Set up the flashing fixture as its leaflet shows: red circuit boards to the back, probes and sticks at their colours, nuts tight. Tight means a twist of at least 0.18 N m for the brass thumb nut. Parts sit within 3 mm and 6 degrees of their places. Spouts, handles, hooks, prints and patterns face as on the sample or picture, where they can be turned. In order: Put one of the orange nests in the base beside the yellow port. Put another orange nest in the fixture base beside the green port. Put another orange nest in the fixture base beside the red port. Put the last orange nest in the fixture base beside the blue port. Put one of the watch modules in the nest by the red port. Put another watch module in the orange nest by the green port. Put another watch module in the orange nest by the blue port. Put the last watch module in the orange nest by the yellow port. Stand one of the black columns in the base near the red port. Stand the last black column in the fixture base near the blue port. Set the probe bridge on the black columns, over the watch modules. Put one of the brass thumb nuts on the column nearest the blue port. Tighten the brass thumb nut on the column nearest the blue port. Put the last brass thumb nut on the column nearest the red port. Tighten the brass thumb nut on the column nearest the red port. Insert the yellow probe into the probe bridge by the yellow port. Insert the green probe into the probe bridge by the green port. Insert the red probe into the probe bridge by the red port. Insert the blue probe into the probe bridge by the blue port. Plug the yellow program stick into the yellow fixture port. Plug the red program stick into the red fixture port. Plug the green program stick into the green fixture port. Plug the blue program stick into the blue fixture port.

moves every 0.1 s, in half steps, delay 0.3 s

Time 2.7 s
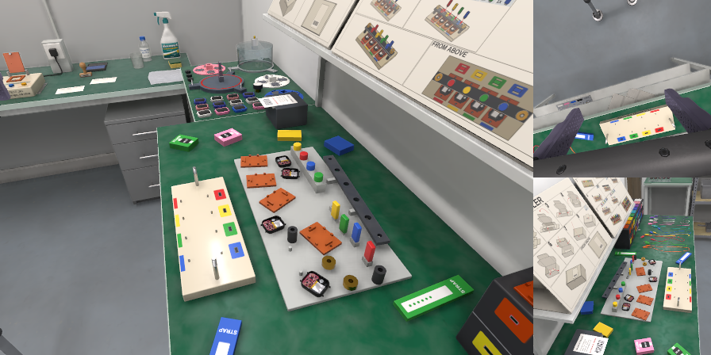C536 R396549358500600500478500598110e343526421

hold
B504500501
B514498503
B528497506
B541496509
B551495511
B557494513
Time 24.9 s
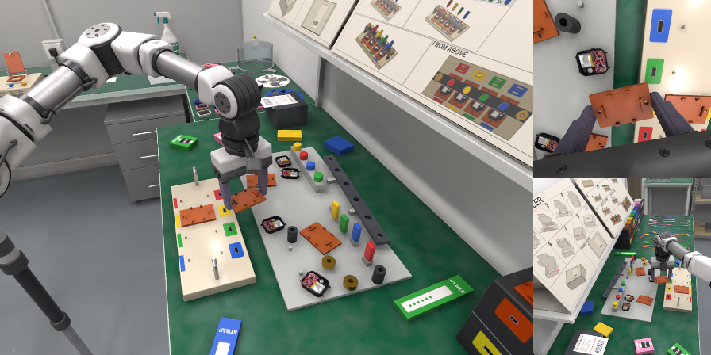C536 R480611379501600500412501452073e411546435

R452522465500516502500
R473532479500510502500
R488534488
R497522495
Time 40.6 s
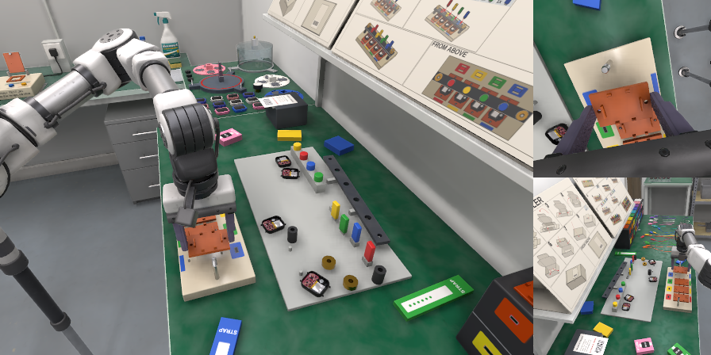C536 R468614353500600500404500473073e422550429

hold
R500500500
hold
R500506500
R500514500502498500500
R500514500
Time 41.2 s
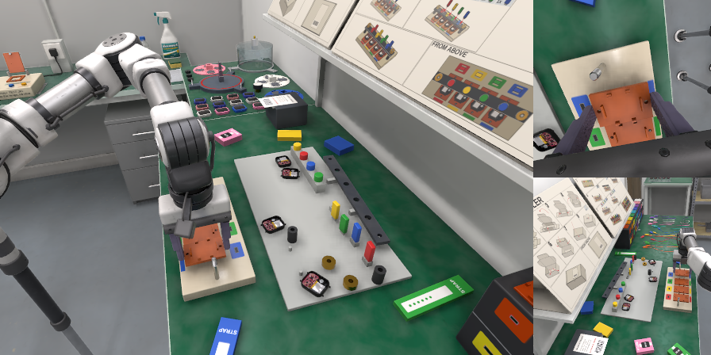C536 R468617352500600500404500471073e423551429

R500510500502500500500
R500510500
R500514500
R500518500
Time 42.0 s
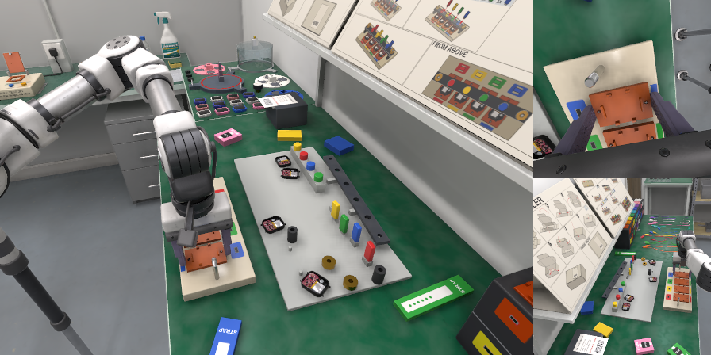C536 R468621352499600501404500471073e424552429

R500516500500500500510
R500516500500500500506
hold
hold
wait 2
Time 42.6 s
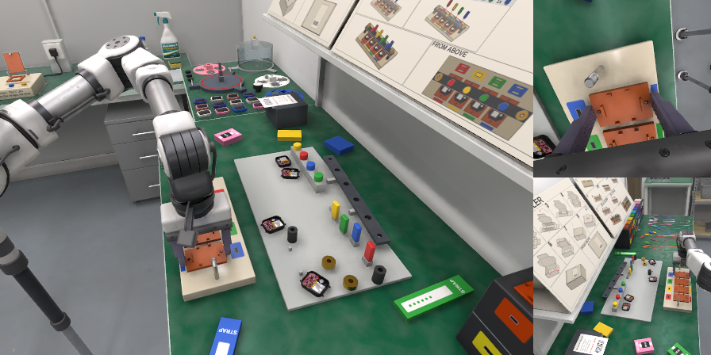C536 R468621352500600501404500471074e424552429

R500508500
R500500500
R500488500
R500476500
R504466501
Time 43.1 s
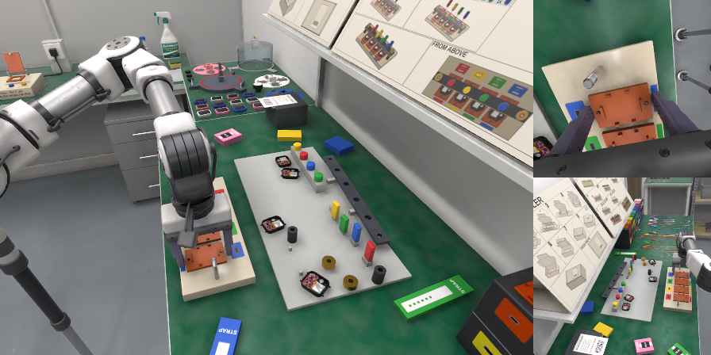C536 R468621352499600501404500471079e424553429

R512460502500498500500
R526462503498496502467
R546472502496492501500
R567486500496486499500
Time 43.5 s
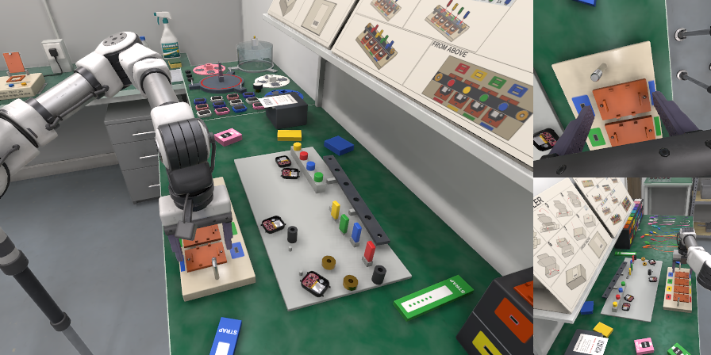C536 R469615352499600501405500470079e423549428

R586496495498480500500
R601504482500472500500
R606510467500466498500
R601514460501464496500
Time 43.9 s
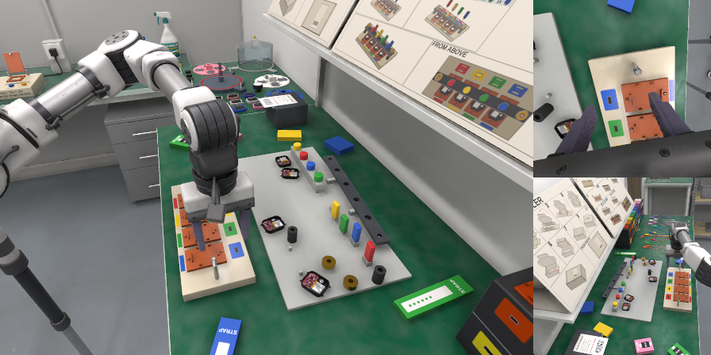C536 R482611352499600498408498461055e429550424

R588514461502466498500
R571512466502472498500
R551512475500480498500
R531508485500488498500
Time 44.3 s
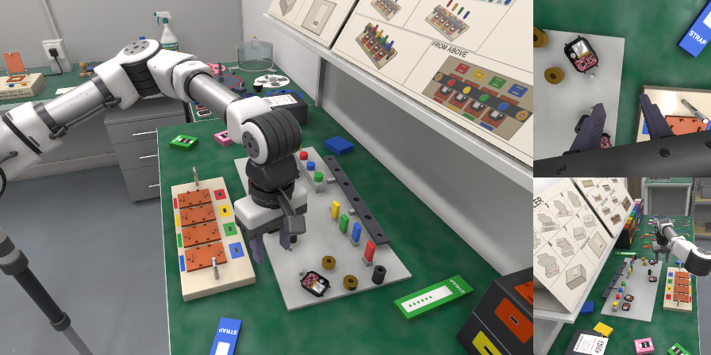C536 R504613345499600499421498439046e442552410

R513504494500494498500
hold
hold
hold
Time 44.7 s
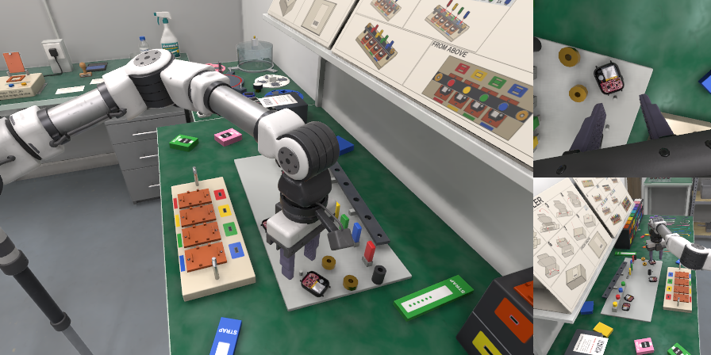C536 R511615341499600499428499431046e447553403

hold
R509502494500496500500
R518506489500492498500
R527514485502490498500
R529518485502488500500
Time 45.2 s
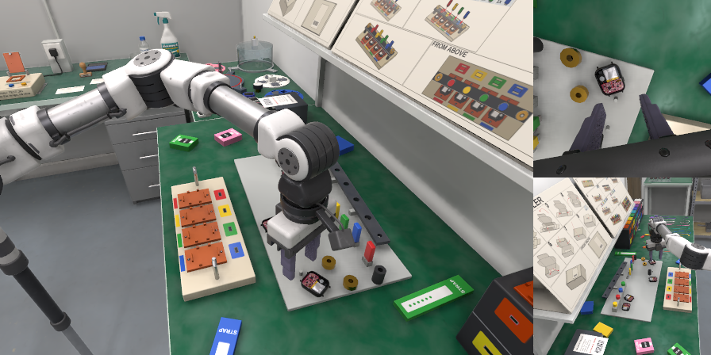C536 R512615341500600499428499430046e447553402

R522522490500490500500
R513524498500494500500
R506524501
R502522500
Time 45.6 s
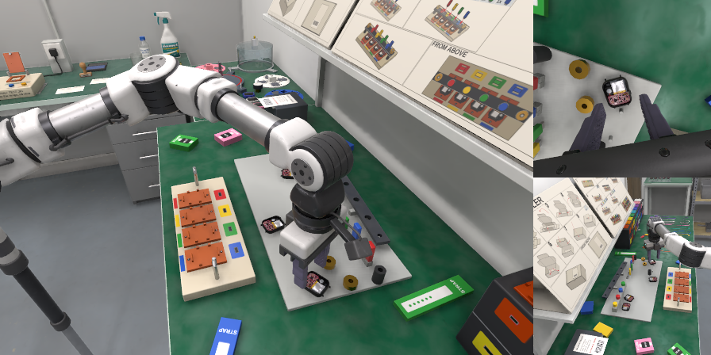C536 R517618338500600500434500425046e451555397

hold
R500504500
hold
R500500500500500500486
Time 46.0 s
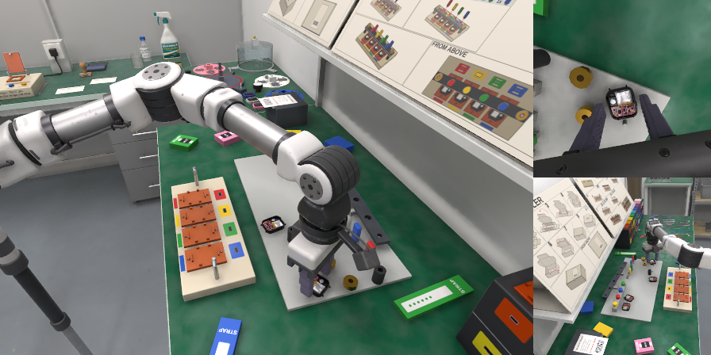C536 R518623338500600500435500424046e451558397

hold
hold
hold
hold
hold
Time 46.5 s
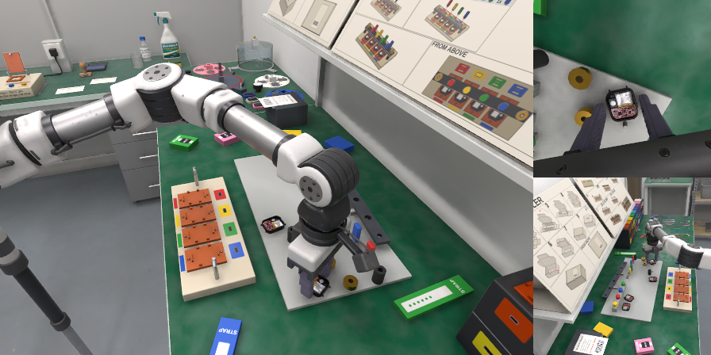C536 R519623338500600500435500424037e451558397

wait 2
R498490500
R496478501500502500500
R490470510500510500500
R480470521500520500500
R463470538500538500500
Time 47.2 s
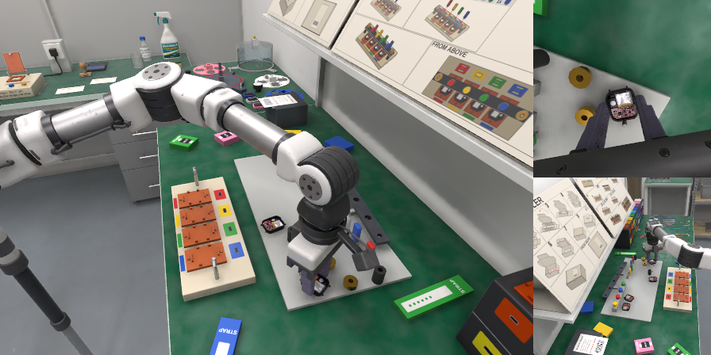C536 R518621338500600500435500424037e451556397

R444472553500556502500
R427476568502572502500
R415480576502582502500
R410484581500586502500
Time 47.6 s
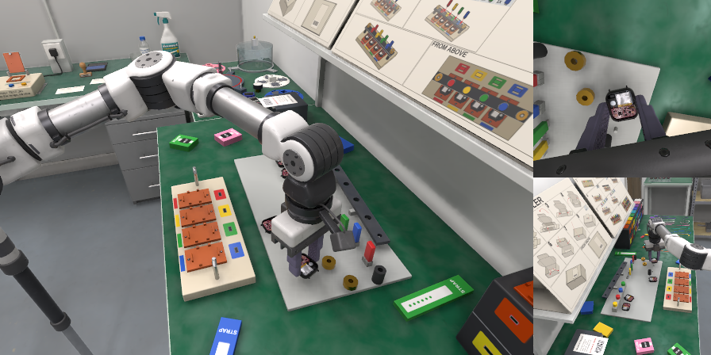C536 R510614346501600500417500445037e444553407

R410486581500588502500
R412488581499588504500
R412490581501586504500
R410492581502586502500
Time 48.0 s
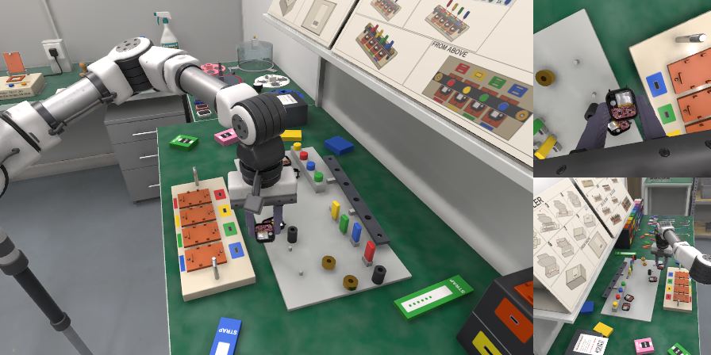C536 R491610363501600500400501505037e427552426

R410492581500588502500
R414496580500586502500
R419504575500580502500
R432514563500566502500e415546531
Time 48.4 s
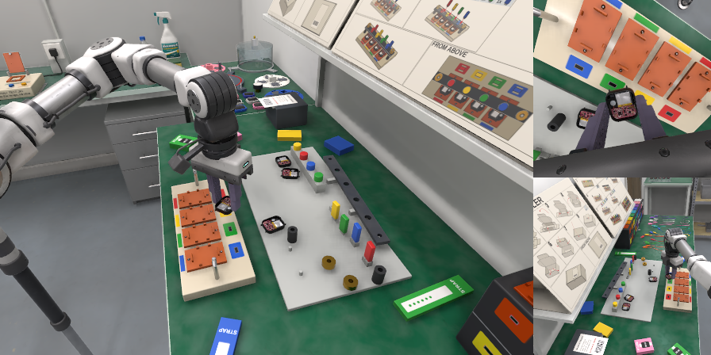C536 R472608380500600500424500565037e406556441

R449522548502550502500
R470530529502530502500
R485530514500514500500
R495520503500506500500
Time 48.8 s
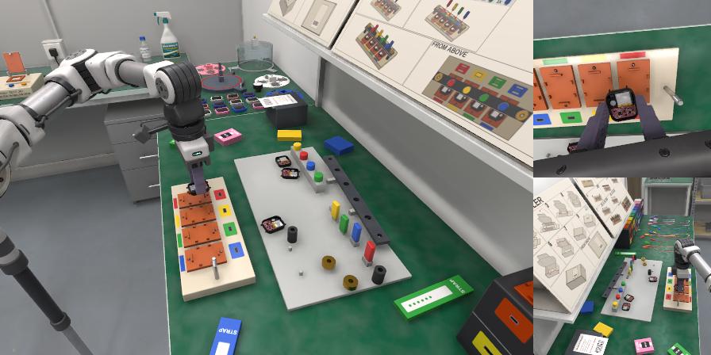C536 R457611393500600500465500594037e387565448

hold
hold
hold
R498504502498498500500
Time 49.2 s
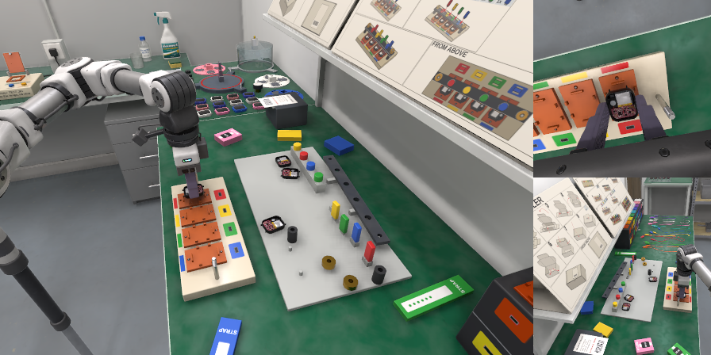C536 R455615395500600500472500596037e384568449

R498510502
R498512500
R500510498
R500510500
R500510500
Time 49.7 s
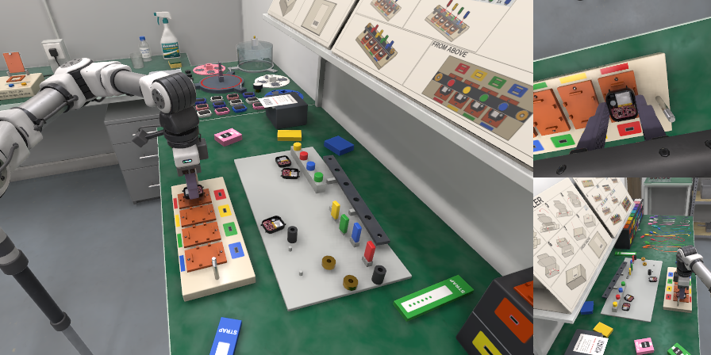C536 R455616395500600499471501596037e383569449

hold
R500502500
hold
hold
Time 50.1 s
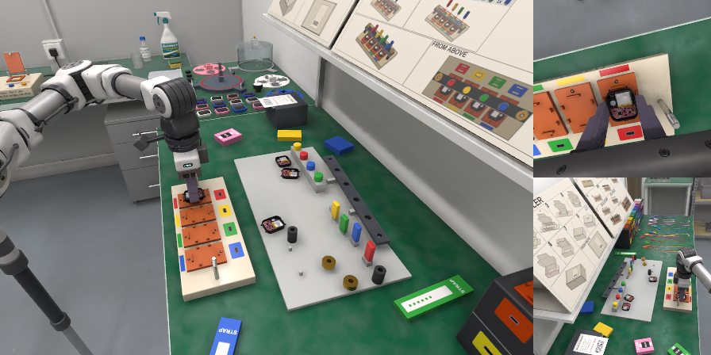C536 R455618395500600499471501596037e383570449

R500502500500500500510
R500502500500500500505
hold
hold
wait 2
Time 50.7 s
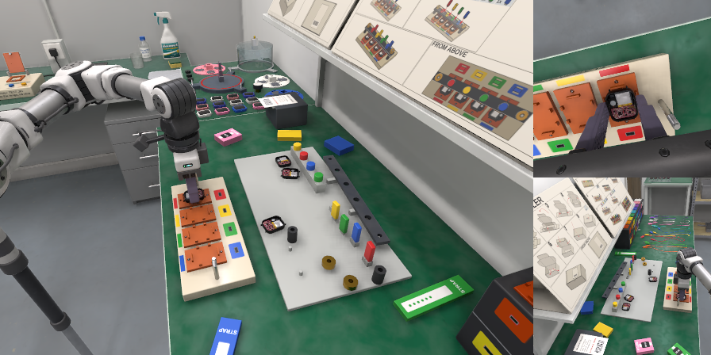C536 R455618395500600499471501596046e383570449

hold
hold
R500492500
R500482500
R504472499
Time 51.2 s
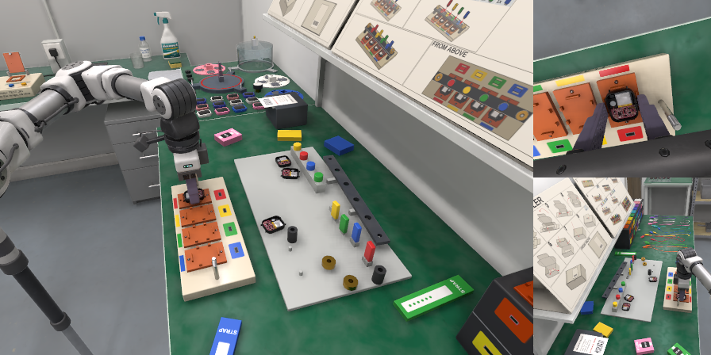C536 R455618395500600499471501596042e383570449

R511468494500498500500
R526470489500496500505
R542478481500496500500
R562490473500494500500
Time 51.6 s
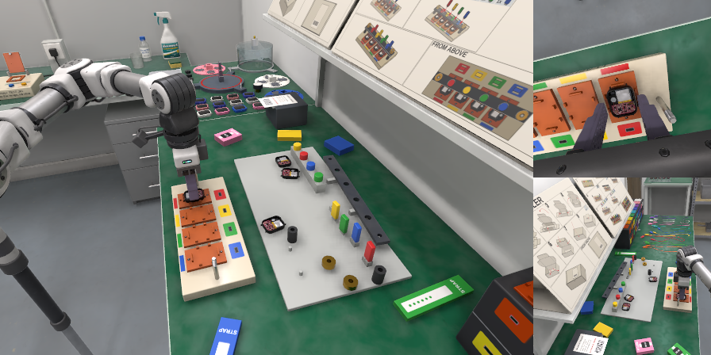C536 R455614395500600499470501596042e385567448

R582502464500490500500
R595510458500490500500
R600514455500490498500
R595516458500490498500
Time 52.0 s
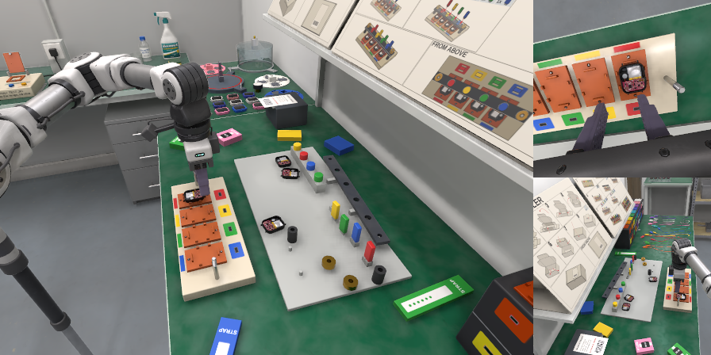C536 R466610390500600499466501594047e399564445

R584516463500490498500
R569516470
R551514479500496498500
R528510489
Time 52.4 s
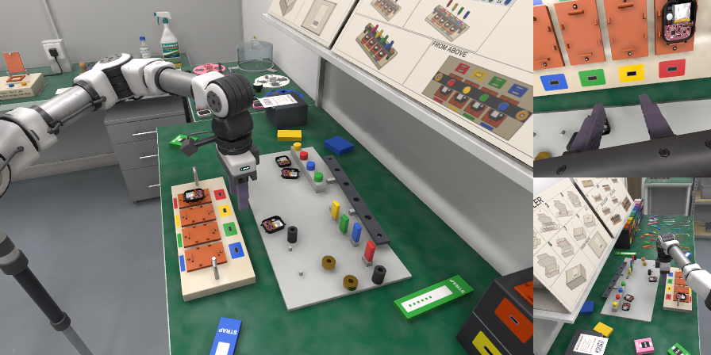C536 R487613381500600499459501591047e419564435

R511504496500498500500
R502502498
hold
hold
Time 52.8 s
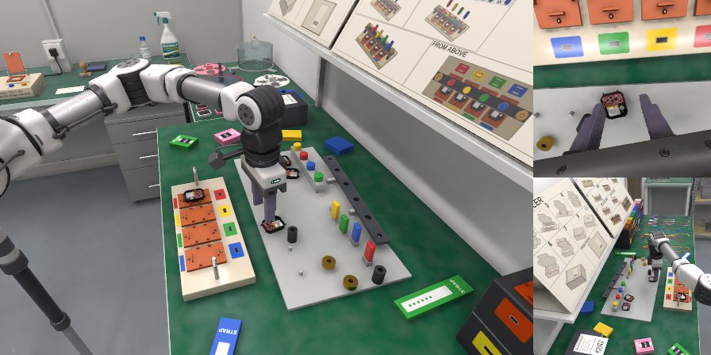C536 R496616377500600499456501590047e425565431

hold
hold
R498500502
hold
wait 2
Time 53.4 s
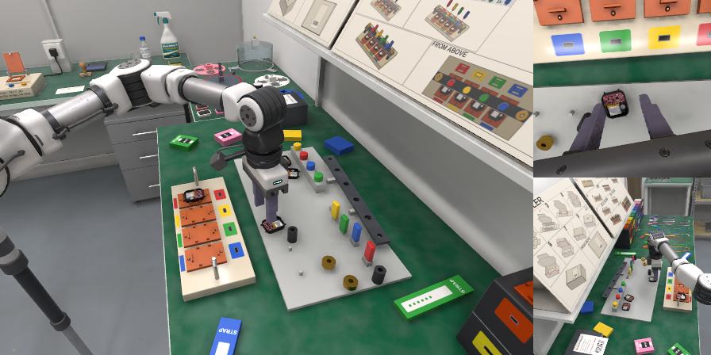C536 R496616377500600499456500590047e425565431

R511504494500498498500
R520508489502496498500
R520518489
R516524493500498500500
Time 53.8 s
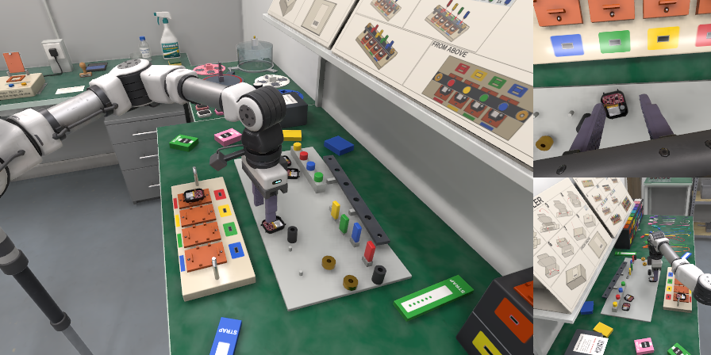C536 R497616377500600499456501590047e425565431

R509528498
R504526499
R500516500
hold
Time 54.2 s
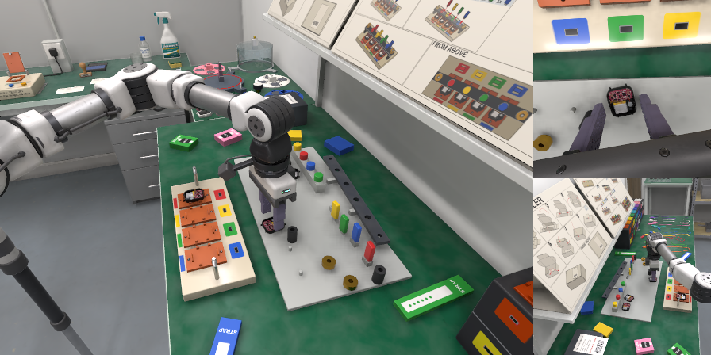C536 R500621375500600500454500589047e428567429

hold
R500500500500500500486
hold
hold
hold
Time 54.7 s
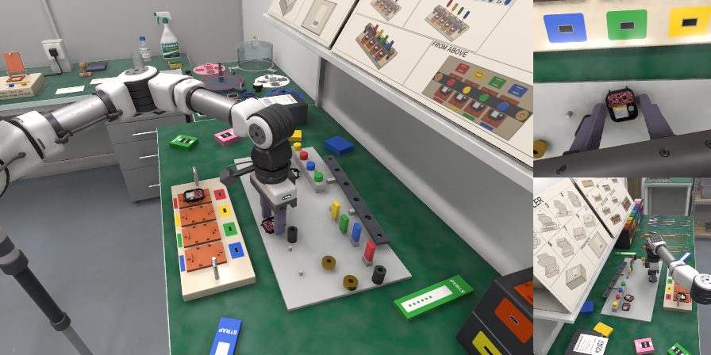C536 R500623375501600500454500589047e428568429

hold
hold
R500484500500496500500
R496470499500490500500
R490466498500478500500
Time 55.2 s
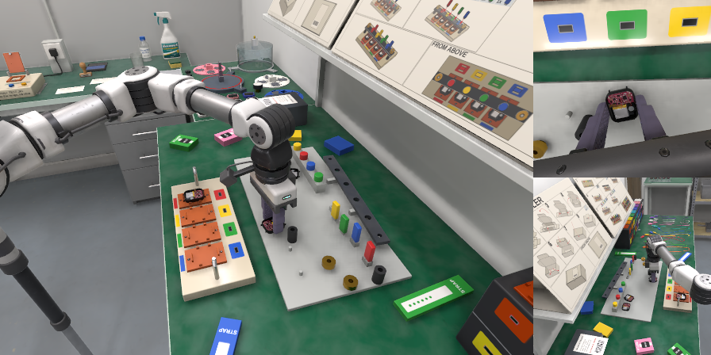C536 R500623375501600500454500589037e428568429

R485470495500462500500
R475474493500444500500
R469478492500430500500
R465482492498420500500
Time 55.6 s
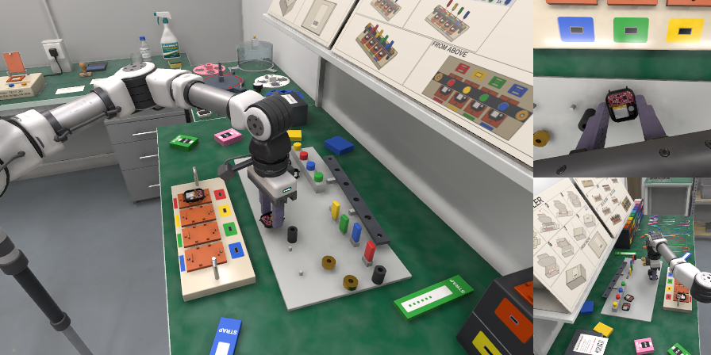C536 R499617375501600500443500582037e427564429

R463484493498416500500
R463486493498414500500
R463488491500412500500
R463490491500412502500
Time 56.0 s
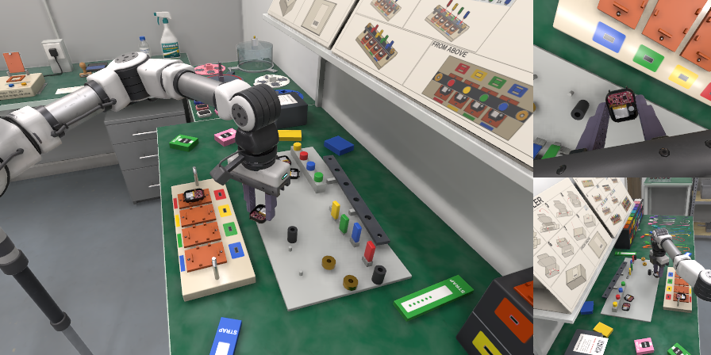C536 R492613373501600500409501541037e423559432

R463490491498414502500
R463492491498414500500
R463492491500414500500
R461492491500414500500
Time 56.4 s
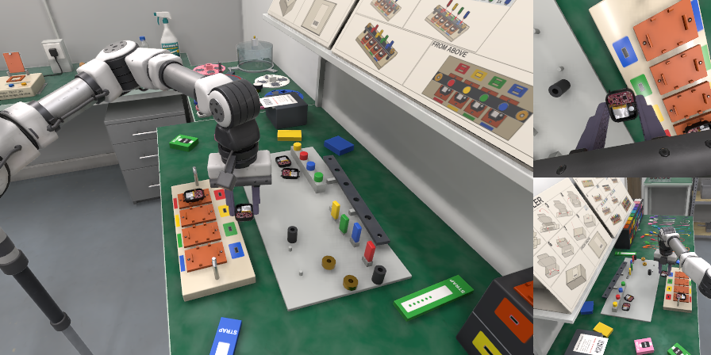C536 R484610372500600500403500478037e418554433

R463492491498414500500
R463494491498414500500e480496509
R463496491500414500500e484506511
R465500494500416502500e480490507
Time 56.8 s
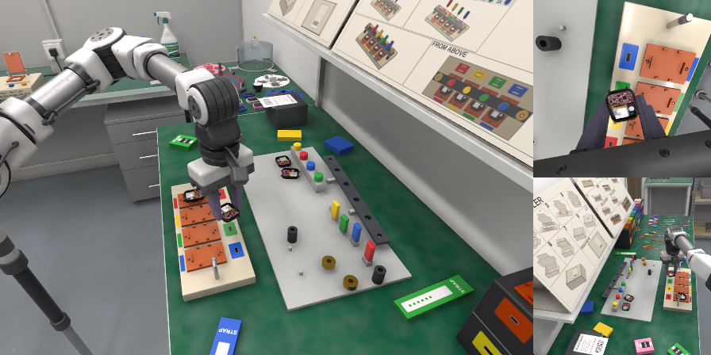C536 R475608369500600500436500423037e413547434

R467504492500420502500e488506508
R471512493500434500500e492518511
R478520496500450500500
R486528497500466500500
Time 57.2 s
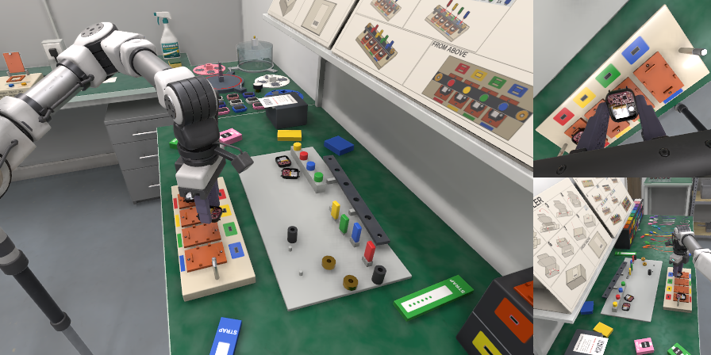C536 R468608368500600500494500400037e409547436

R492530497500482500500
R496520497500492500500
hold
R500500500
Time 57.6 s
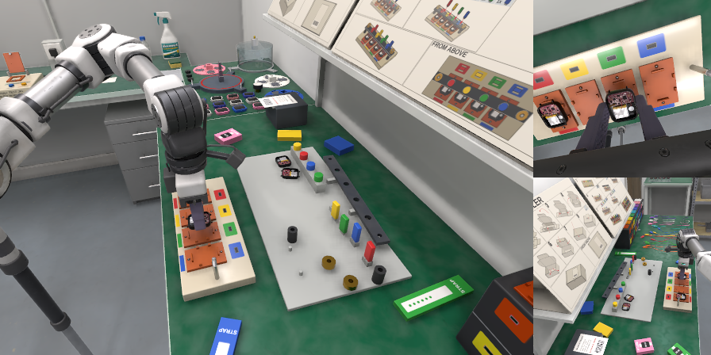C536 R463613367500600500527500404037e408549437

hold
hold
hold
R502508500
R502516500
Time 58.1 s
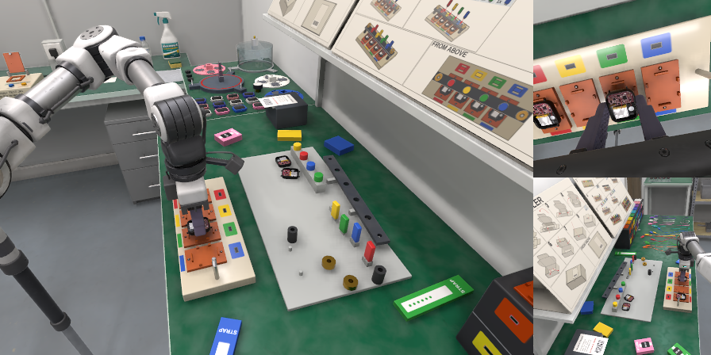C536 R463614367500600500529500404037e408549437

R502516500
R502510500
R500508500
R500510500
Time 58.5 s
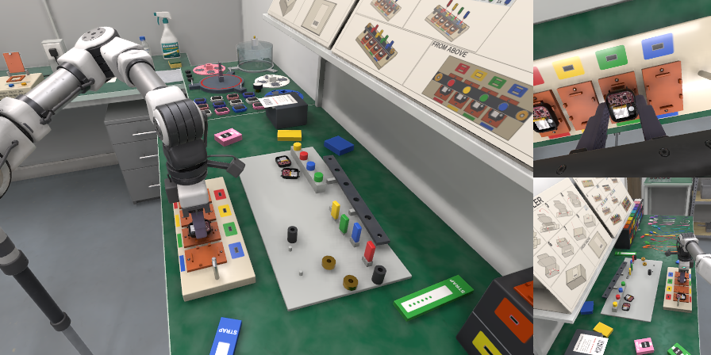C536 R464617367500600500529500404037e409550437

hold
hold
hold
hold
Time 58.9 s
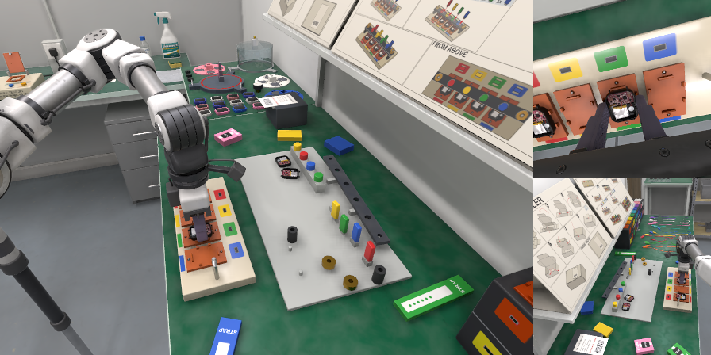C536 R464618367500600500529500404037e409550437

R500502502500500502510
R500502502500500502505
R500502500
hold
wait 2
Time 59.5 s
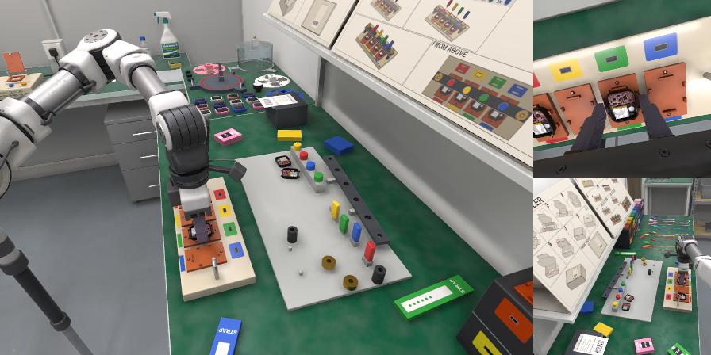C536 R464619367499600500529500404047e409551437

hold
R500498500
R500492500
R500480502500502498500
R503472507500504498500
